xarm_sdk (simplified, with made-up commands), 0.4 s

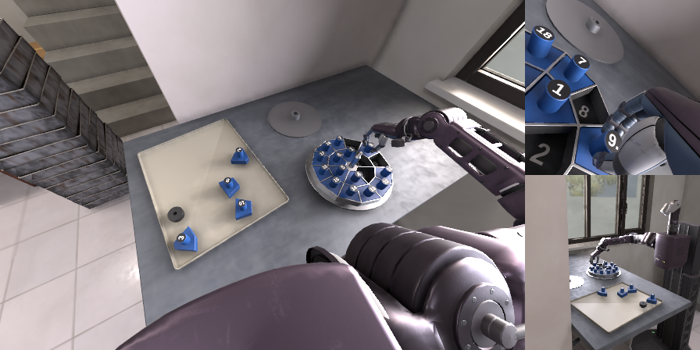R 368 -509 58, 0 -1 -100, 100 -3 0, 19, tips 13 23 105, 20 55 105, 6 55 105, -8 35 50, -18 34 45. Base. Head -20 57. Camera 115 -27 509, 51 -18 -84, -34 -94 0
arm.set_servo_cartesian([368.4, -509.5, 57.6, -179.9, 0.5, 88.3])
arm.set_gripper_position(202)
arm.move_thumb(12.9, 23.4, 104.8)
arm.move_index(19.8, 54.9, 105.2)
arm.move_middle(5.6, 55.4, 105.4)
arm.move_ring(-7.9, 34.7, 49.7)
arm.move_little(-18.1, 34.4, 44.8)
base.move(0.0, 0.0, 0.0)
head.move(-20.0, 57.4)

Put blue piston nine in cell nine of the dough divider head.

arm.set_servo_cartesian([368.4, -509.6, 57.1, -179.8, 0.5, 88.3])
arm.set_gripper_position(335)
arm.move_thumb(12.9, 16.7, 104.9)
arm.move_index(20.1, 61.4, 105.4)
arm.move_middle(5.6, 61.9, 105.5)
arm.move_ring(-8.0, 34.7, 51.7)
arm.move_little(-18.1, 33.4, 47.8)
base.move(0.0, 0.2, 0.0)
